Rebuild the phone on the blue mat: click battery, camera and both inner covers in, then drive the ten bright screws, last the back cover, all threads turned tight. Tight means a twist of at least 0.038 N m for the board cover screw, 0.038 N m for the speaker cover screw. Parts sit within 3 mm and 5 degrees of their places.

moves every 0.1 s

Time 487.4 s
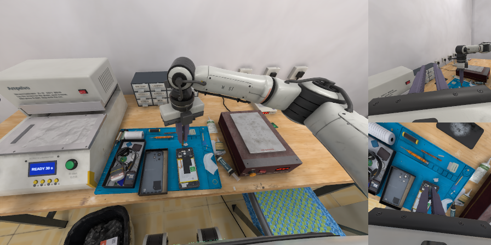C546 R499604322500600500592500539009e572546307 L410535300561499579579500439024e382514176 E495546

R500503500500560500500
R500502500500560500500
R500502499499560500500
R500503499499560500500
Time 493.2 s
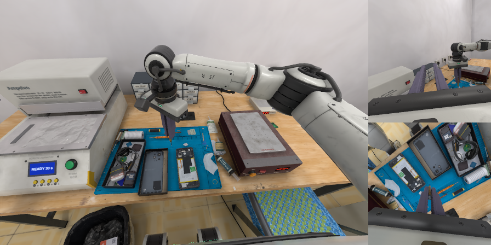C546 R488598323500600501415500553009e561539308 L410535300561499579579500439024e382514176 E495546

R511501493500448499500
R511500493499448499500
R511500493499448499500
R511500493500450500500
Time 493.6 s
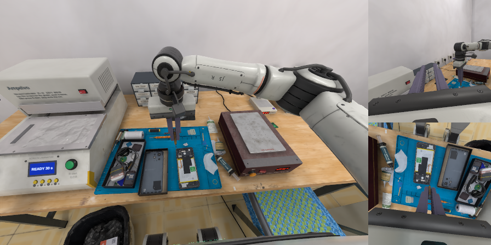C546 R492598320500600500401500487009e566540308 L410535300561499579579500439024e382514176 E495546

R509503494500461500500
R505505496500474500500
R502506498500487500500
R501504500500496500500
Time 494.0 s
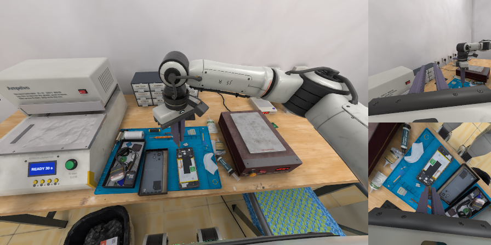C546 R495599318500600500421500439009e569541307 L410535300561499579579500439024e382514176 E495546

R500502500
hold
hold
hold
R501504500
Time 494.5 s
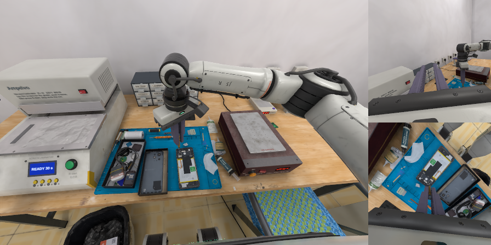C546 R495600318500600500422500438009e569541307 L410535300561499579579500439024e382514176 E495546

R501507499
R501506499
R500503499
R500502500
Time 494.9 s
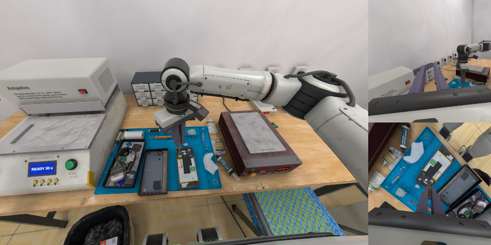C546 R496603318500600500421500438009e570542307 L410535300561499579579500439024e382514176 E495546

hold
hold
hold
R500500500
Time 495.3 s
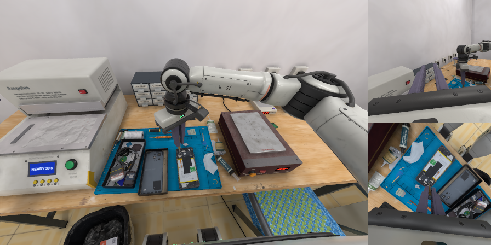C546 R496603318500600500421500438009e570542307 L410535300561499579579500439024e382514176 E495546

R500501500
hold
R500501499500504500500
R501501499500524500500
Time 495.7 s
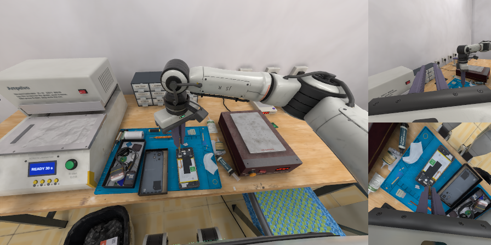C546 R496603318500600501417500444009e570543307 L410535300561499579579500439024e382514176 E495546

R501502500500546500500
R501502500499557500500
R501502500499559500500
R500502500500559500500
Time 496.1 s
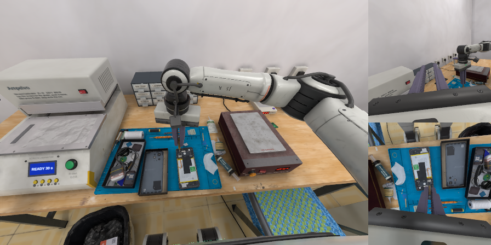C546 R496603318500600500401500514009e570543307 L410535300561499579579500439024e382514176 E495546

R500502500500558500500
R500502500500558500500
R501502500500559500500
R501502500500559500500
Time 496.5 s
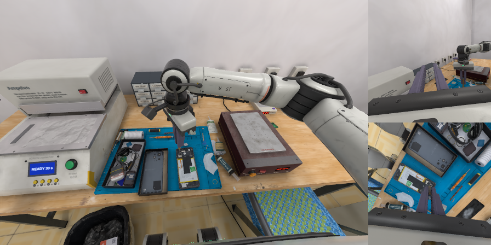C546 R496603318500600500449500586009e570544307 L410535300561499579579500439024e382514176 E495546

R500502500500558500500
R500502500500558500500
R500502499500559500500
R500502499500559500500
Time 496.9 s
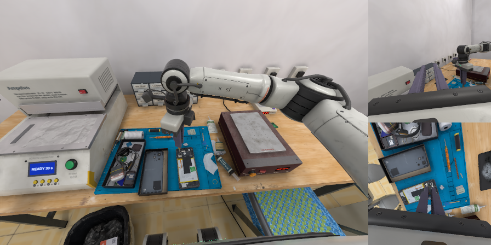C546 R496603317500600500545500589009e570544307 L410535300561499579579500439024e382514176 E495546

R500502500500559500500
R500502500500559500500
R500502500500558500500e498506500
R500502500500558500500
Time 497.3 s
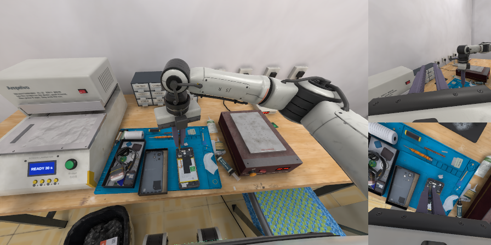C546 R496603317500600500595500532009e570545307 L410534300561499579579500439024e382514176 E495546

R500502500500559500500
R500502500500559500500
R500502500499558500500
R499502500499558500500
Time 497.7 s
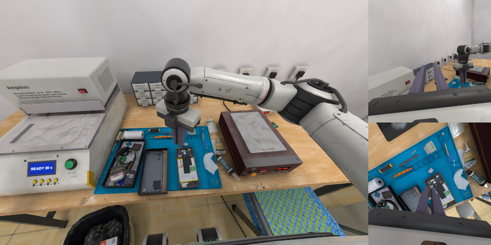C546 R496603317500600500578500438009e570547307 L410534300561499579579500439024e383514176 E495546

R499502500500555500500
R500502500500534500500
R500502500500512500500
hold
